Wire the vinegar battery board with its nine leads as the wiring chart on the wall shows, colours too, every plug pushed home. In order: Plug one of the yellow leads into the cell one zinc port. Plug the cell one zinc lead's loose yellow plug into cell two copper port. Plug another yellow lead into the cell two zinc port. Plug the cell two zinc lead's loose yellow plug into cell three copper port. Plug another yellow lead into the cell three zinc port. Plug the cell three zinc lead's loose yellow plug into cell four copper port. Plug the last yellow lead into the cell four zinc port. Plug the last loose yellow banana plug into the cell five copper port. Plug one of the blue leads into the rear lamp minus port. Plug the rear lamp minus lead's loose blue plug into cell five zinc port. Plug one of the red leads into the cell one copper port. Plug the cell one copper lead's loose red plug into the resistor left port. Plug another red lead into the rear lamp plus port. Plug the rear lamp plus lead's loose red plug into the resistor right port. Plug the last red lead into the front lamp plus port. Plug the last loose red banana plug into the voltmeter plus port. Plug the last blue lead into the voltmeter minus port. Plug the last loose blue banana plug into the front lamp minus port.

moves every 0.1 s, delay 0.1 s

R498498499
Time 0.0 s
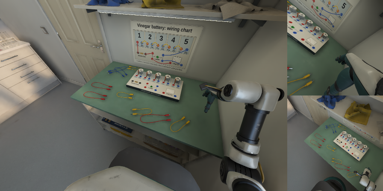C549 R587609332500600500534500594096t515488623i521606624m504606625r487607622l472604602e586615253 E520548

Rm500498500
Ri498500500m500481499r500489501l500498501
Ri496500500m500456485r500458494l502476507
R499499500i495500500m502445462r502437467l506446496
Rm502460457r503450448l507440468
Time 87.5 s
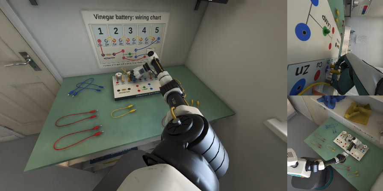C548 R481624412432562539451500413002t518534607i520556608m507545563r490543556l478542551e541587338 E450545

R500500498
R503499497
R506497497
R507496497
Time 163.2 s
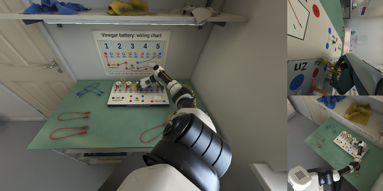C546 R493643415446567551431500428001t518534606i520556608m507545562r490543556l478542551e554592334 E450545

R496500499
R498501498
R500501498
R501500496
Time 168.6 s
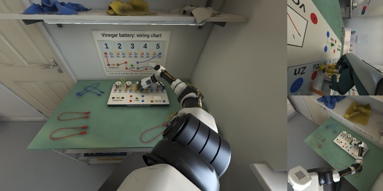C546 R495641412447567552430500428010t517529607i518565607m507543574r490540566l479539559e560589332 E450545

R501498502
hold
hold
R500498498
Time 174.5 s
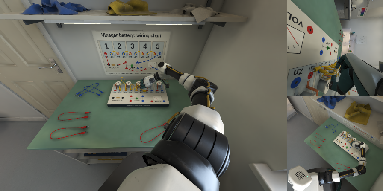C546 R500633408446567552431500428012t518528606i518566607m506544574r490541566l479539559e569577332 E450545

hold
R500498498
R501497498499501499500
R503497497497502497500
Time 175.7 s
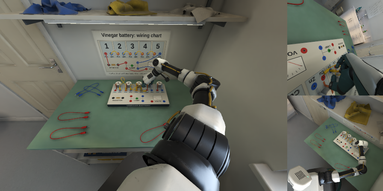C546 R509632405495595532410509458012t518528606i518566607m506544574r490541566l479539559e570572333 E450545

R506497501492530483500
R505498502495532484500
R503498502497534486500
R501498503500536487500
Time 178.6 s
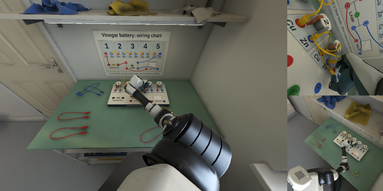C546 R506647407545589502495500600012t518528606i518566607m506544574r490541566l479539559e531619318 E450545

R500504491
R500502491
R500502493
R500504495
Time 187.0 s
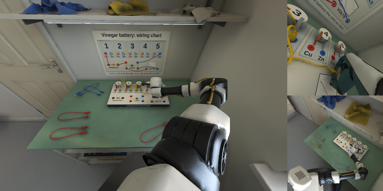C546 R535649397516598493533501594002t519534606i519557608m506545563r490543556l478541551e578572327 E450545

R500501499t499503499i500496498e501502499
R500499499m500500501e501501498
Rr500500501l500500501e501500498
Ri501496498
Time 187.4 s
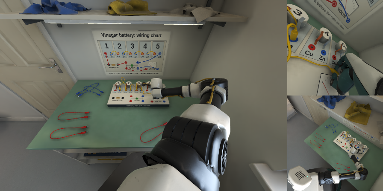C546 R535650397515599494533500594002t518534606i518557608m506545563r490543556l478541551e578572327 E450545

Rr500499501
hold
hold
hold
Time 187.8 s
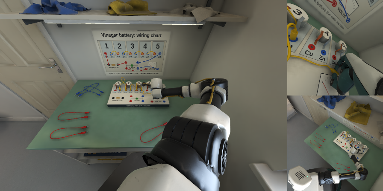C546 R535650397515599494533500594002t518534607i519557608m506545564r490542557l478541552e578572327 E450545

hold
R500499499e501505496
R500500499e502510494
Re501508495
R500499499500500500500e501503498
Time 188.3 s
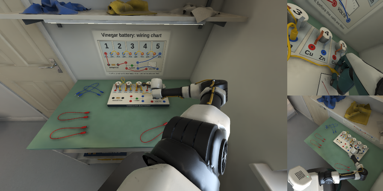C546 R535650397515599494533500595002t518534606i519557608m506545564r490542557l478541552e579574326 E450545

Rt501505498i501495497r499501499e501501499
Ri501494497l500500499e501501499
Ri501495497m500500499e501501499
Rr500500499e501501499
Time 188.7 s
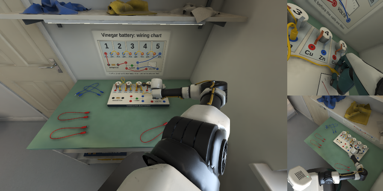C546 R535650397515599494533500595002t518534606i519557608m506545564r490543557l478541551e579574326 E450545

Rt500503499i500496498
Rt500501499i500499499
Rt500499500i500501500m500500501r500500501e499492503
Rt500496501i500503500
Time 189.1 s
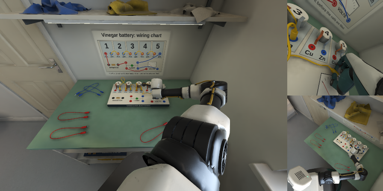C546 R535650397515599494533500595002t518534606i519557607m506545563r490543556l478541551e579574326 E450545

Rt500494501i500505500
R499498499t500491501i499510500m500499505r500500503l501498502
Rt499496499i499507500m500500506r500498506l501498505
Rt499499499m500500506l500499504
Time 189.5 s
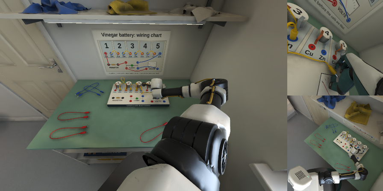C546 R535650397515599494533500594014t518526607i518565607m506544566r490543559l478540552e579572327 E450545

Rm500500505r500500503l500500502
Rt500501500m500499504r500500502l500500502
Rm500499503r500500502e499493502
hold
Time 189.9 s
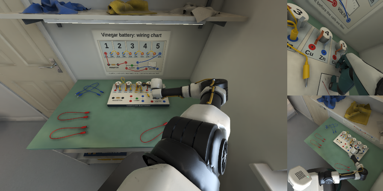C546 R535650397515599494533500595014t517526606i518567607m506544573r490541563l478539556e579572327 E450545

Rr500500502l501500502e499492503
Rr500499501
Rr500499501
R500498499l500500501
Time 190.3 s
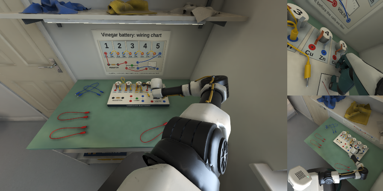C546 R535650397515599494533500595013t517527606i518567607m506543574r490540566l478539559e578569328 E450545

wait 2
R500497499
R500495499500500499500e500498501
R499490499500501498500
R496485499499500497500
R487483499494494499500e498509499
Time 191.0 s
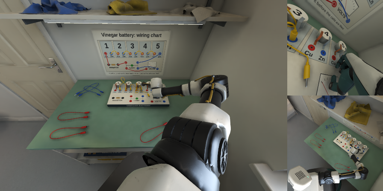C546 R535649397516598494533500594013t517527606i518567607m506543574r490540566l478539559e578568329 E450545

R479484499489486500500e497530493
R479489498486479500500e496529495
R483495498487476499500e494520498
R486496499491482500500e492522498
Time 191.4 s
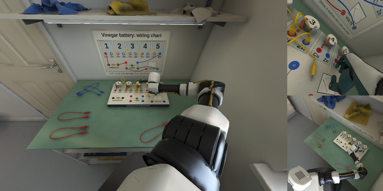C546 R529643397519597484516513598013t517527606i518567607m506543574r490540566l478539559e576576327 E450545

R487498498495491501500e490528496
R491498498
hold
R500498499500500500500
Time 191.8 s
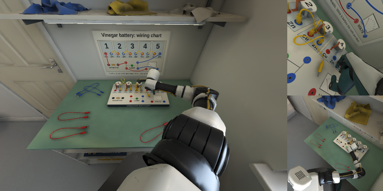C546 R524643396522595479499522598013t517527606i518567607m506543574r490540566l478539559e573585326 E450545

hold
hold
hold
hold
B498498500
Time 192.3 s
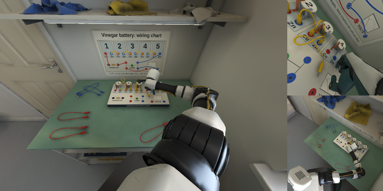C546 R524643396522595479499522598013t517527606i518567607m506543574r490540566l478539559e573585326 E450545

B492494501
B485488501
B478483502
B473479502
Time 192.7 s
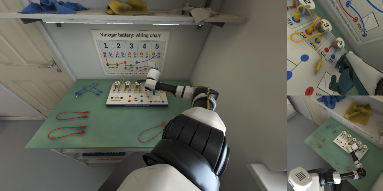C546 R525643396522595479500522598013t517527606i518567607m506543574r490540566l478539559e574584326 E450545

B472478502
B475480502
B480484501
B487489501
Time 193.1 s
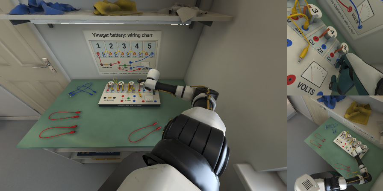C546 R523643396522595479499522598013t517527606i518567607m506543574r490540566l478539559e570584326 E449545

hold
hold
hold
hold
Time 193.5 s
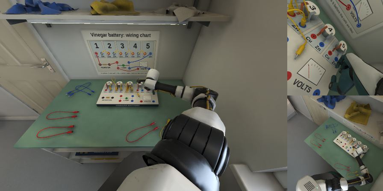C546 R523643396522595479499522598013t517527606i518567607m506543574r490540566l478539559e573585326 E449545

hold
hold
hold
hold
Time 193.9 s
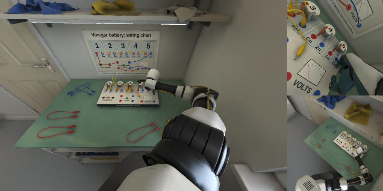C546 R524643396522595479499522598013t517527606i518567607m506543574r490540566l478539559e573585326 E450545

hold
R496497500499499499500
R492496501498497499500
R484496502495493498500
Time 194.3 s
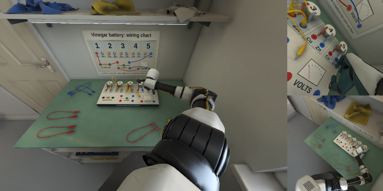C546 R523642396523595478499523597013t517527606i518567607m506543574r490540566l478539559e572586326 E450545

R477494503491488497500
R471494503485481498500
R470493504482475500500
R472493504482470504500
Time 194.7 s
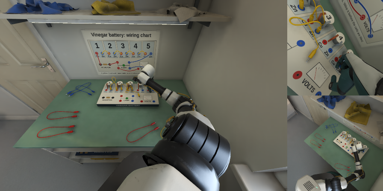C546 R514640398530590469480538590013t517527606i518567607m506543574r490540566l478539559e555602327 E450545

R476492503483467508500
R480492501486466511500
R481493501488466514500
R483493501491467516500
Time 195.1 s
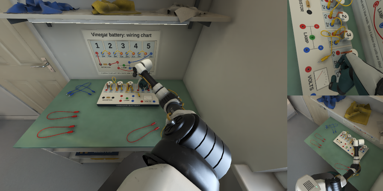C546 R504638399536586464438551559013t517527606i518567607m506543574r490540566l478539559e538601332 E450545

R483493501493467517500
R484493500496467519500
R483494499498467520500
R484494500500468521500
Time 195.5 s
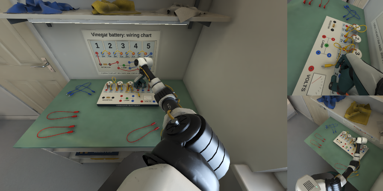C546 R497636400529591472408535517013t517527606i518567607m506543574r490540566l478539559e531596337 E450545

R483495500501469521500
R482497500502472520500
R482500500503478517500
R488505499502487511500
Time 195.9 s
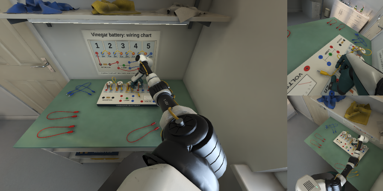C546 R488636401511598481403506476013t517527606i518567607m506543574r490540566l478539559e522588341 E450545

R495508498501494505500
R499505497
hold
hold
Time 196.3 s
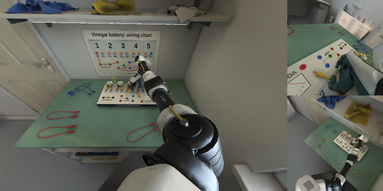C546 R486639402505598483405499467013t517527606i518567607m506543574r490540566l478539559e515582343 E450545

hold
R500498496
hold
R501496496501500500500
R501494496
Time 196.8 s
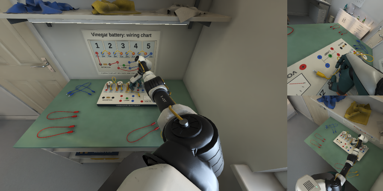C546 R486639402505598483405500468013t517527606i518567607m506543574r490540566l478539559e515582343 E450545

R501490496502501500500
R501487496
R503485494504502502500
R503485491506503504500
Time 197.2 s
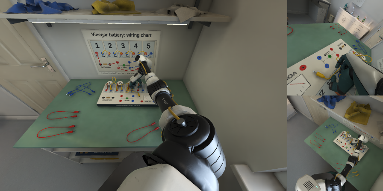C546 R486636401506599485405501468013t517527606i518567607m506543574r490540566l478539559e520587341 E450545

R505488488512497506500
R504491488519491508500
R504494487524487509500
R504495486525486509500
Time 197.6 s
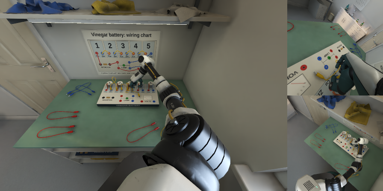C546 R487632399498600503407499464013t517527606i518567607m506543574r490540566l478539559e540594337 E450545

R505499484520491508500
R504503485513498506500
R503507489506502505500
R501510495
